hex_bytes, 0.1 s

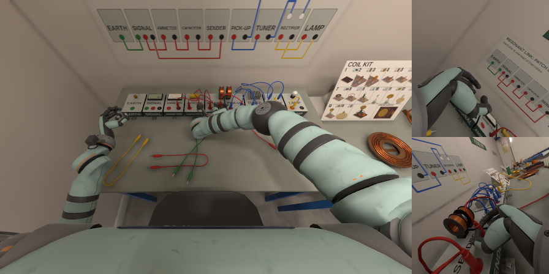R 73 516 494, 0 28 96, 100 -1 0, 0, tips 16 30 89, 16 47 91, 5 38 53. L -290 377 329, 65 0 76, 76 0 -65, 11, tips 15 -23 90, 14 -57 91, 5 -37 62. Base. Head 0 55. Camera 577, 0 86 50, 100 0 0

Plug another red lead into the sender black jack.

7D07F980D800800800FEC800800800800800800800800800800800800800800800DB6800800800800800800800800800800800800800800
